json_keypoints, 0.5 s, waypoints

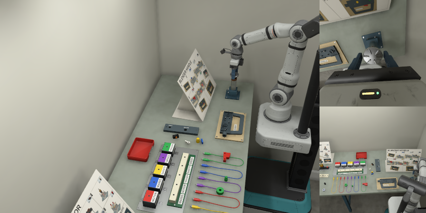R 348 -102 158, 0 0 -100, -12 -99 0, 64. Base. Camera 202 1760 1269, 27 -76 -59, -95 -30 -5
{"arm": {"points": [348.3, -103.0, 278.2, 353.0, -60.7, 158.4, 343.3, -144.3, 158.0]}, "base": [0.0, 0.0, 0.000]}

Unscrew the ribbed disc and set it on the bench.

{"arm": {"points": [348.3, -103.2, 278.0, 342.6, -70.5, 158.1, 353.4, -135.1, 157.9]}, "base": [0.2, 0.0, 0.000]}
